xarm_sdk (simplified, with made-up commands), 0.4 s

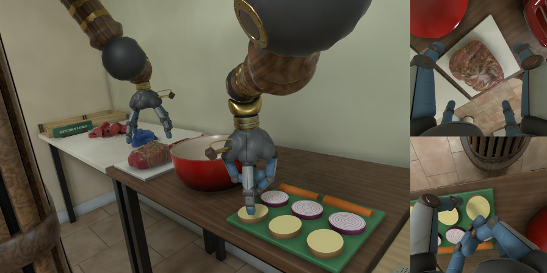R 411 -171 69, 0 0 -100, 76 65 0, 90, tips 0 -60 179, -25 0 114, 0 50 179, 7 0 165. L 441 436 145, 0 0 -100, 23 -97 0, 195, tips 0 110 179, 110 0 179, 0 -110 179, -110 0 179. Base. Camera -51 -647 416, 56 79 -26, 79 -60 -11
right.set_servo_cartesian([410.5, -170.6, 69.4, 179.8, 0.0, 130.8])
right.set_gripper_position(391)
right.move_thumb(0.0, -60.0, 178.8)
right.move_index(-25.1, 0.0, 114.1)
right.move_middle(0.1, 49.6, 178.7)
right.move_ring(6.5, 0.0, 164.8)
left.set_servo_cartesian([440.8, 436.3, 144.8, -179.8, 0.1, 13.1])
left.set_gripper_position(850)
left.move_thumb(0.0, 109.7, 178.8)
left.move_index(109.8, 0.0, 178.8)
left.move_middle(0.0, -109.8, 178.8)
left.move_ring(-109.8, 0.0, 178.8)
base.move(0.0, 0.0, 0.0)

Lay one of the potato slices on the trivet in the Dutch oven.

right.set_servo_cartesian([410.4, -169.3, 39.6, 179.8, 0.0, 130.8])
right.set_gripper_position(394)
right.move_thumb(0.0, -59.3, 178.3)
right.move_index(-25.5, 0.0, 113.5)
right.move_middle(0.1, 49.5, 179.3)
right.move_ring(6.9, 0.0, 164.6)
left.set_servo_cartesian([440.8, 436.2, 144.8, -179.8, 0.1, 13.1])
base.move(0.0, -0.1, 0.0)
